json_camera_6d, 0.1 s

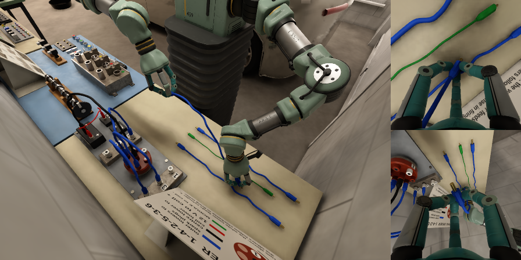R -94 -128 648, 36 79 50, 93 -24 -28, 8, tips 0 -9 142, 18 10 146, -7 0 141. L 165 201 711, 21 74 64, 72 33 -61, 12, tips 0 16 146, 13 -7 146, -10 -4 145. Base. Camera 1535, 2 -60 -80
{"right": {"position": [-0.094, -0.128, 0.648], "rotation": [0.098, -0.568, 0.817, 0.928, -0.244, -0.280], "gripper": 0.008, "thumb": [0.000, -0.009, 0.142], "index": [0.018, 0.010, 0.146], "middle": [-0.007, 0.000, 0.141]}, "left": {"position": [0.165, 0.201, 0.711], "rotation": [0.667, -0.584, 0.463, 0.716, 0.330, -0.615], "gripper": 0.012, "thumb": [0.000, 0.016, 0.146], "index": [0.013, -0.007, 0.146], "middle": [-0.010, -0.004, 0.145]}, "base": [0.000, 0.000, 0.000]}

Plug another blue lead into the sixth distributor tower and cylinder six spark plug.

{"right": {"position": [-0.094, -0.128, 0.648], "rotation": [0.098, -0.567, 0.818, 0.928, -0.245, -0.281], "gripper": 0.000, "thumb": [0.000, 0.003, 0.135], "index": [-0.009, -0.008, 0.127], "middle": [0.011, -0.006, 0.129]}, "left": {"position": [0.164, 0.200, 0.711], "rotation": [0.666, -0.585, 0.463, 0.717, 0.331, -0.614], "gripper": 0.000, "thumb": [0.000, 0.002, 0.138], "index": [-0.007, 0.004, 0.133], "middle": [0.010, 0.005, 0.133]}, "base": [0.000, 0.000, 0.000]}
